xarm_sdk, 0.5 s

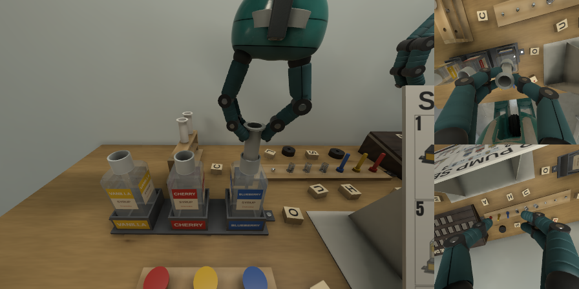R 442 -341 265, 1 1 -100, 23 97 1, 48, tips 0 -33 146, 12 32 147, -12 32 147. L 388 -56 203, 2 4 -100, -27 -96 -5, 13, tips 0 15 145, 12 -15 146, -12 -15 146. Base. Head 0 30. Camera 198 0 286, 87 0 -50, 0 -100 0
right.set_servo_cartesian([442.4, -341.0, 264.6, 179.3, 0.4, 167.0])
right.set_gripper_position(324)
right.move_thumb(0.0, -33.0, 145.7)
right.move_index(11.5, 32.0, 146.7)
right.move_middle(-11.5, 32.4, 146.9)
left.set_servo_cartesian([388.4, -55.7, 202.8, -177.4, -0.4, -15.7])
left.set_gripper_position(89)
left.move_thumb(0.0, 15.1, 144.5)
left.move_index(11.5, -15.1, 146.0)
left.move_middle(-11.5, -15.4, 146.1)
base.move(0.0, 0.0, 0.0)
head.move(0.0, 29.8)

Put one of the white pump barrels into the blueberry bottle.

right.set_servo_cartesian([442.4, -340.9, 264.6, 179.3, 0.4, 167.0])
right.move_thumb(0.0, -33.1, 145.7)
right.move_index(11.5, 32.1, 146.6)
right.move_middle(-11.5, 32.5, 146.9)
left.set_servo_cartesian([388.7, -56.4, 169.9, -177.5, -0.5, -15.7])
left.set_gripper_position(0)
left.move_thumb(0.0, 3.7, 139.7)
left.move_index(11.5, -6.6, 142.9)
left.move_middle(-11.5, -6.8, 143.0)
head.move(-0.1, 29.8)
